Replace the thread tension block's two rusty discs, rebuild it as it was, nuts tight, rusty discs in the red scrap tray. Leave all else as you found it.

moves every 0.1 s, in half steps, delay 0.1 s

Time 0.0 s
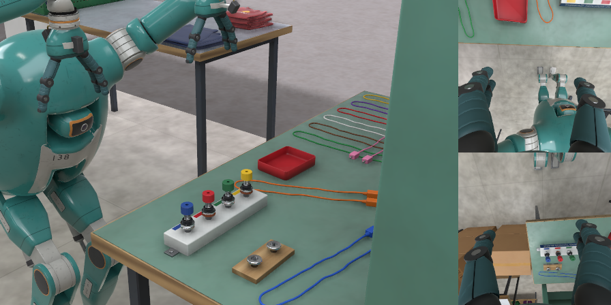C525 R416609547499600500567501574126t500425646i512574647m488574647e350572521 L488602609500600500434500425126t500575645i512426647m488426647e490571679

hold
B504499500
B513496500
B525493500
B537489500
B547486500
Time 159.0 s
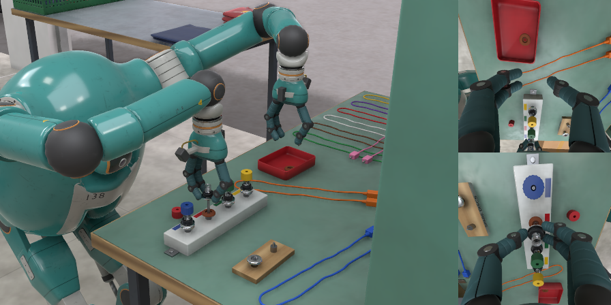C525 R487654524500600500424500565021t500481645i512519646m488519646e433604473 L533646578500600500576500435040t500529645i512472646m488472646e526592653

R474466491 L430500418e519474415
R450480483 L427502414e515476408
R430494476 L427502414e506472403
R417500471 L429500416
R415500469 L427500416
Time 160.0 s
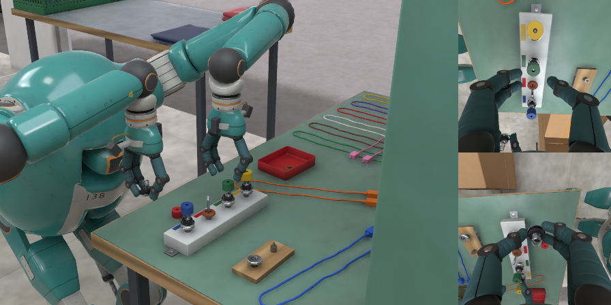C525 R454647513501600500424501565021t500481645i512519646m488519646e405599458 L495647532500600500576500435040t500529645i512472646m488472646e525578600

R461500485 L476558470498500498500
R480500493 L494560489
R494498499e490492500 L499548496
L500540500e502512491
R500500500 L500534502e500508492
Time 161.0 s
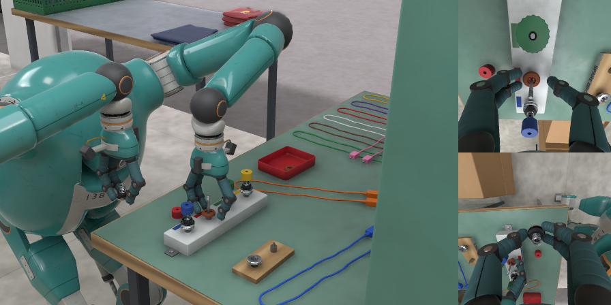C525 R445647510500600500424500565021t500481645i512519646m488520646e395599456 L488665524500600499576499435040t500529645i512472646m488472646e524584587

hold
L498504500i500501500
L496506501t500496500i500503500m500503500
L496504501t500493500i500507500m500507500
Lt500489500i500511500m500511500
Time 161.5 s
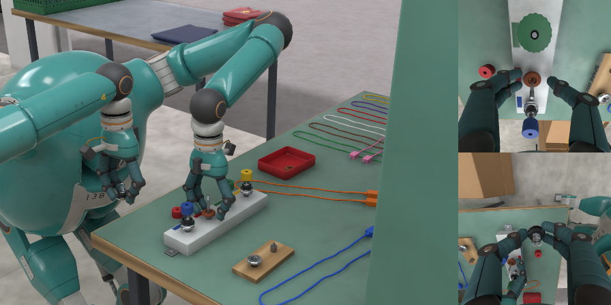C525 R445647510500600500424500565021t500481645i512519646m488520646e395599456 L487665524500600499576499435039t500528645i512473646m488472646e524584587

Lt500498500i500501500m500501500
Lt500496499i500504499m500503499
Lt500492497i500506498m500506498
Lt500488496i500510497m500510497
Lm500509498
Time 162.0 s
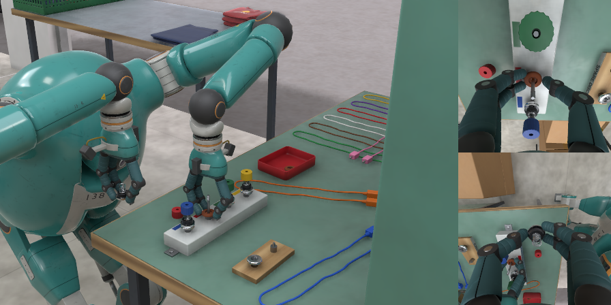C525 R445647510500600500424500565021t500481645i512519646m488520646e395599456 L487665524500600499576499435025t500521645i512479646m488479646e523584586

hold
hold
hold
L500496500
L500490500
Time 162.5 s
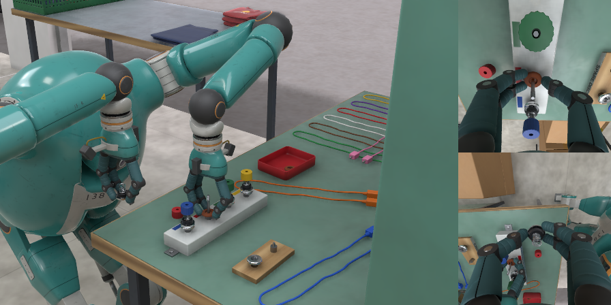C525 R445647510500600500424500565021t500481645i512519646m488520646e395599456 L487665524501600499576499435021t500519644i512481646m488481646e523584586

L500480500
L500472500
L500468500
L500470500
L500480500
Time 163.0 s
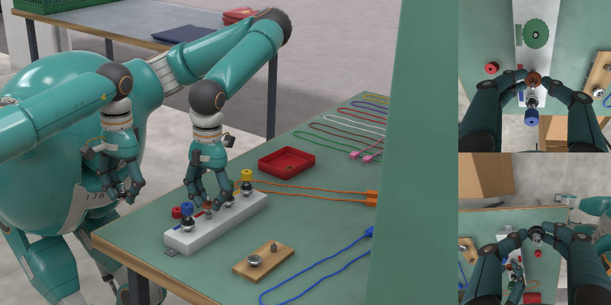C525 R445647510500600500424500565021t500481645i512519646m488520646e395599456 L487659524501600499576499435021t500519644i512481646m488481646e523581588

hold
hold
hold
L500490500
L498478500
L498470500
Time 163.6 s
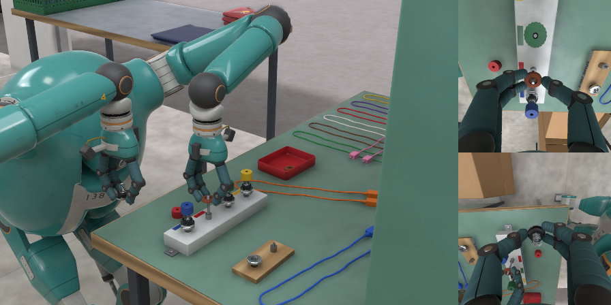C525 R445647510500600500424500565021t500481645i512519646m488520646e395599456 L487657524501600499576499435021t500519644i512481646m488481646e523580589

L501470504502502502500
L512470518502510500500
L523474534500520500500
L537484556500534500500
L548494572500546500500e530510584
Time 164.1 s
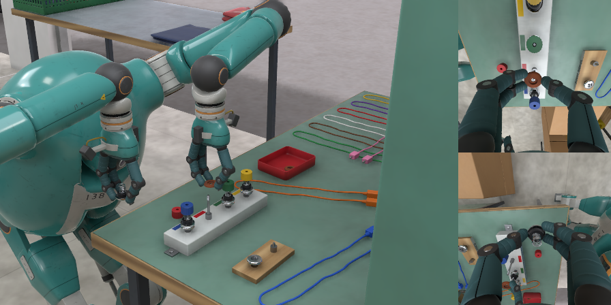C525 R445647510500600500424500565021t500481645i512519646m488520646e395599456 L489648528500600500571500429021t500519644i512481646m488481646e524578594

L552500580500550500500e528514593
L552500582502550500500e524518595
L554500581502550500500
L554500581502550500500
L552502582502550500500
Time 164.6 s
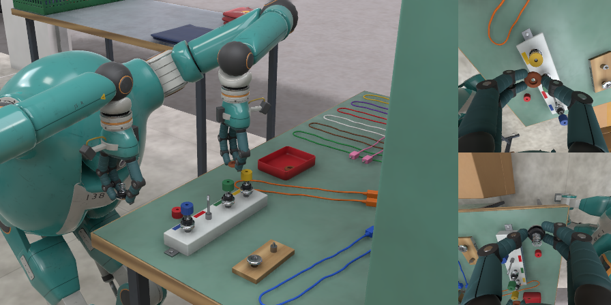C525 R445647510500600500424500565021t500481645i512519646m488520646e395599456 L502647547500600499537499407021t500519644i512481646m488481646e531583619

L552504582502552500500
L552512580500552500500
L553520578500550500500
L553526576502548500500
L551530576502548500500
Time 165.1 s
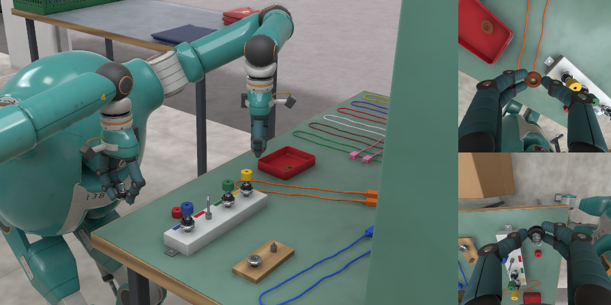C525 R445647510500600500424500565021t500481645i512519646m488520646e395599456 L518650571500600499486499401021t500519644i512481646m488481646e530592646

L549532576500548500500
L551532574500548498500
L548530570500546498500
L542526563502542500500
L534520551502534500500
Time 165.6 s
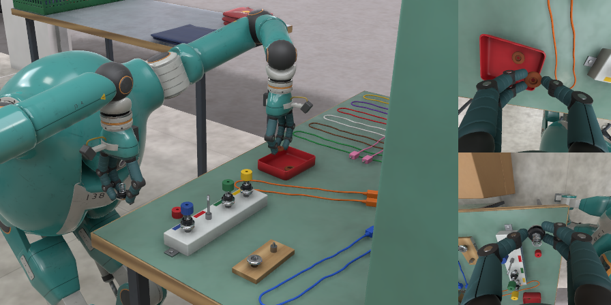C525 R445647510500600500424500565021t500481645i512519646m488520646e395599456 L530657590500600499449499414021t500519644i512481646m488481646e521599666

L525516538500524500500
L514508520500514500500
hold
L500500500
hold
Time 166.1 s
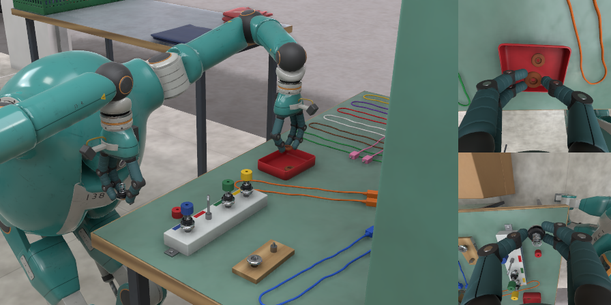C525 R445647510500600500424500565021t500481645i512519646m488520646e395599456 L537662600500600500430500428021t500519644i512481646m488481646e516601672

L500502502e500506502
L499514514e492512512
L495530525
L496544521
L498548511t500493498i500505499m500506498
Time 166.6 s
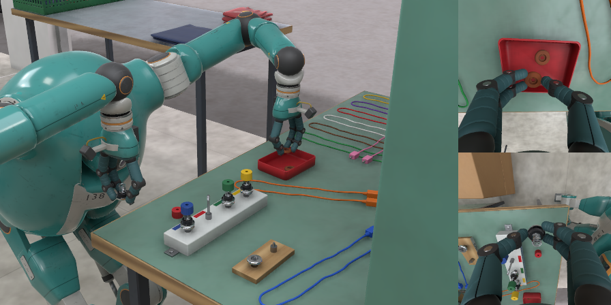C525 R445647510500600500424500565021t500481645i512519646m488520646e395599456 L537665603500600500430500428021t500519644i512481646m488481646e514603675

L500536502t500498499i500502499m500502499
L500518500t500501500i500499500m500499500
Lt500502500i500498500m500498500
Lt500503500i500497500m500497500
Lt500504500i500496500m500496500
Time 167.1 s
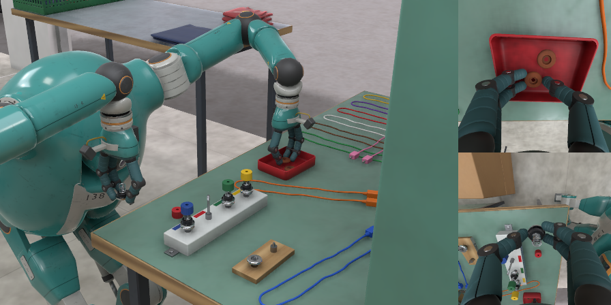C525 R445647510500600500424500565021t500481645i512519646m488520646e395599456 L536672604500600500430500428024t500521645i512480646m488479646e514603675

hold
Lt500503500i500497500m500497500
L500498500t500503501i500497501
L500490500m500498501
L500478500
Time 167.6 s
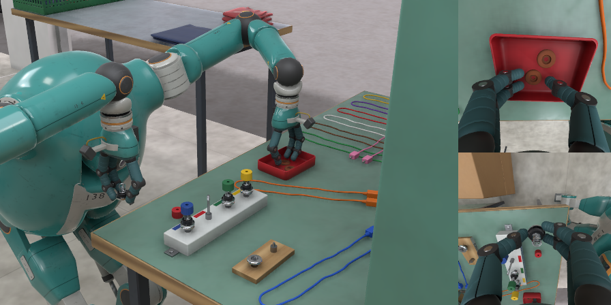C525 R445647510500600500424500565021t500481645i512519646m488520646e395599456 L536672604500600500430500428034t500526645i512475646m488475646e514603675

L500470500t500501500i500499500
L500464498
L495454485
L491446465
L486454436
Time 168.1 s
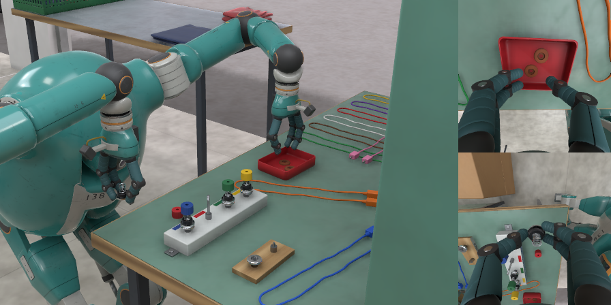C525 R445647510500600500424500565021t500481645i512519646m488520646e395599456 L536663603500600500430500428037t500527645i512474647m488474647e514602675

L479464412
L478470402500500500500
L477470400e546468408
L475470401
L477470400
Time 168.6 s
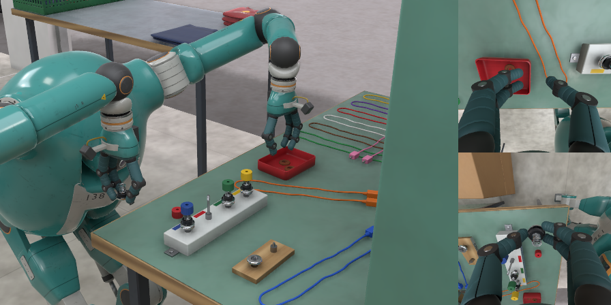C525 R445647510500600500424500565021t500481645i512519646m488520646e395599456 L531653580500600500430500428037t500527645i512474647m488474647e527596656

L475476401
L477480400
L477488399
L475496397e503478396
L475500397e497484395
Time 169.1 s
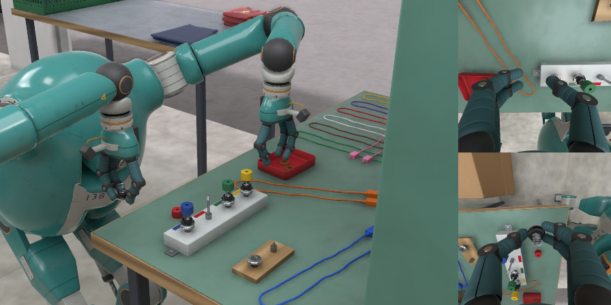C525 R445647510500600500424500565021t500481645i512519646m488520646e395599456 L523647550500600500430500428037t500527645i512474647m488474647e533589628

L477500397500500498500t500502500i500498500m500498500e491490396
L477506397
L477512399498498498500
L477522400498496500500
L477528400498496500500
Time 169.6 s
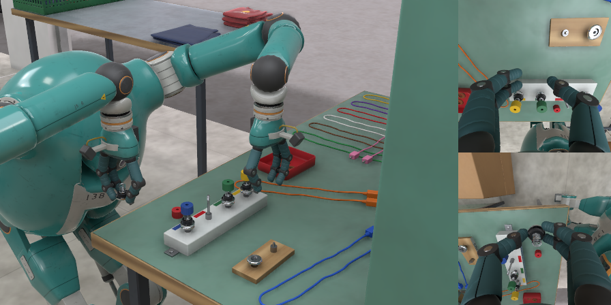C525 R445647510500600500424500565021t500481645i512519646m488520646e395599456 L517649525500600500431501428040t500529645i512472647m488472647e530587599

L475532401
L476532403500496498500
L478530406e451522412
L480526416498496500500
L483520432
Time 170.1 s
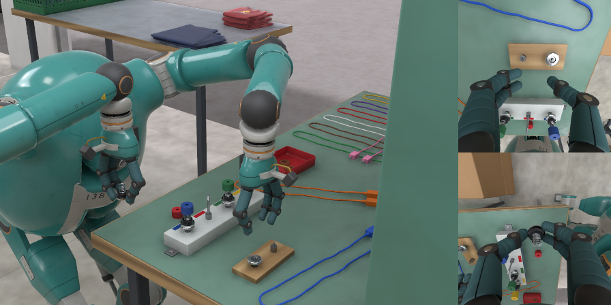C525 R445647510500600500424500565021t500481645i512519646m488520646e395599456 L511658496500600501433501425040t500529645i512472647m488472647e520594573

L489516451498498498500
L495508474
hold
hold
hold
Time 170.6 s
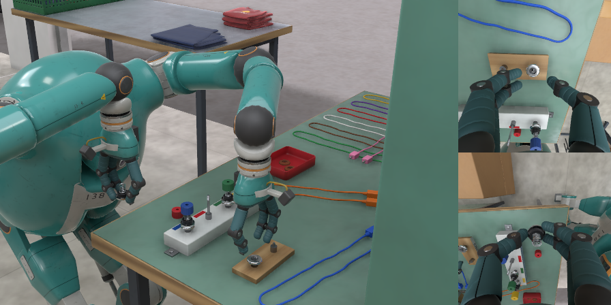C525 R445647510500600500424500565021t500481645i512519646m488520646e395599456 L508661487501600500435500424040t500529645i512472647m488472647e513598563

L502518500
L504536497
L504546499
L502540500
L500524500
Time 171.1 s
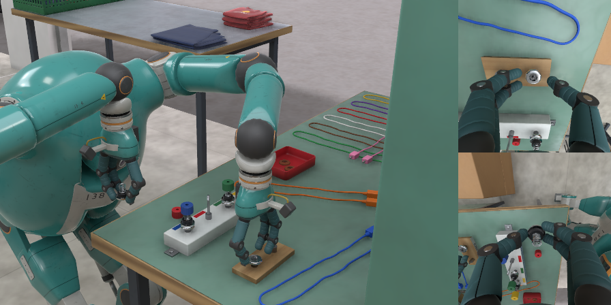C525 R445647510500600500424500565021t500481645i512519646m488520646e395599456 L509668487501600500435500424040t500529645i512472647m488472647e513601562

hold
hold
hold
L498500500500500502500t500499500i500501500m500502500
L498502500t500495499i500504499m500505499
Lt500493500i500508500m500508500
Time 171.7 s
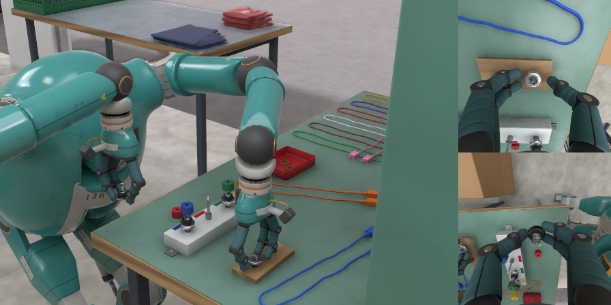C525 R445647510500600500424500565021t500481645i512519646m488520646e395599456 L509670487500600500435500424040t500529645i512472647m488472647e514603562

Lt500489500i500512500m500511500
Lt500498500i500502500m500503500
Lt500499500i500502500m500503500
Lt500498499i500502499m500503499
Lt500492498i500507498m500507498
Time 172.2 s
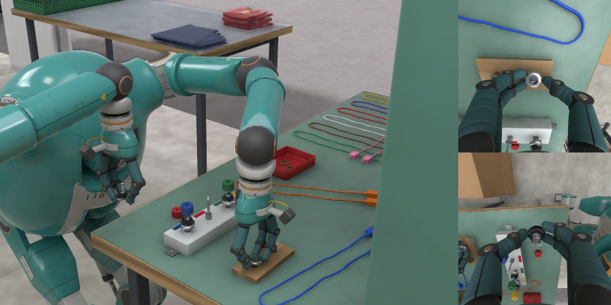C525 R445647510500600500424500565021t500481645i512519646m488520646e395599456 L509670487500600500435500424026t500522645i512479647m488480647e514603562

Lt500488497i500510498m500510497
Lt500492498i500506498m500507498
Li500506498
Ri500490496m500492498
hold
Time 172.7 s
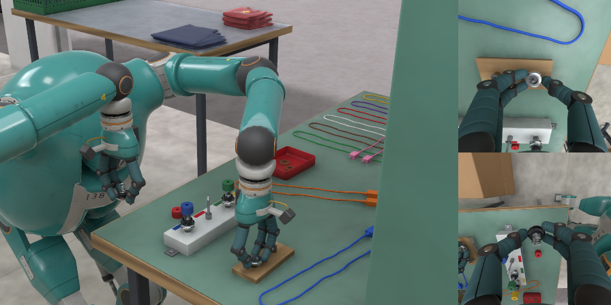C525 R445647510500600500424500565021t500481645i512519646m488520646e395599456 L509670487500600500435500424021t500520645i512481646m488482646e514603562

hold
L500496500
Rt500507498i500494499m500495499 L500492500
L500492500
hold
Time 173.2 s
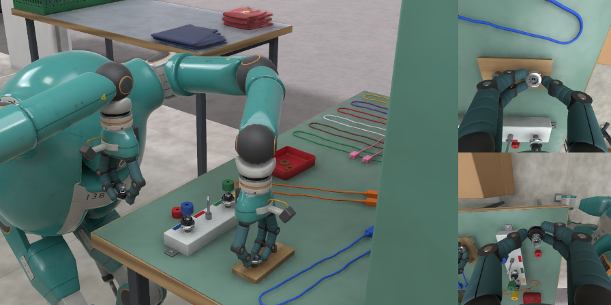C525 R445647510500600500424500565021t500481645i512518646m488520647e395599456 L509669487500600500435500424021t500520645i512481646m488482646e514603562

Ri500493498
hold
L500498500
L500482500
L500462500
L498450502500496500500
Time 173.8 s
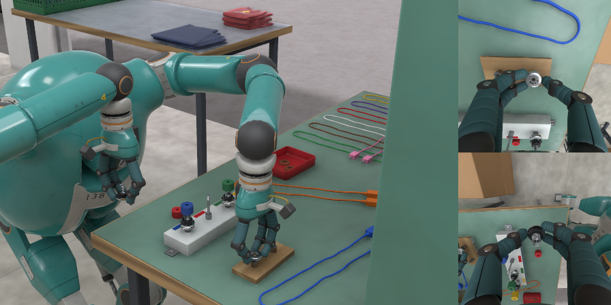C525 R445647510500600500424500565021t500481645i512519646m488520647e395599456 L509667487500600500435500424021t500520645i512481646m488482646e514602562

L495448507500492500500
L492460514500484500500
L488472521500474500500
L484480525500468500500
L483484528500466500500e508472523
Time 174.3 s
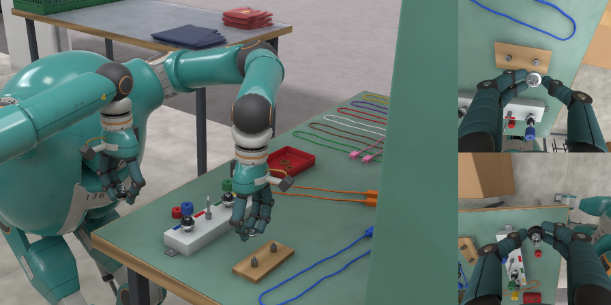C525 R445647510500600500424500565021t500481645i512519646m488520647e395599456 L507655491500600500447500415021t500520645i512481646m488482646e514595565

L483484530502466500500
L483484530502464502500
L483484530500464502500
L483484530500464500500
L481484530500464500500
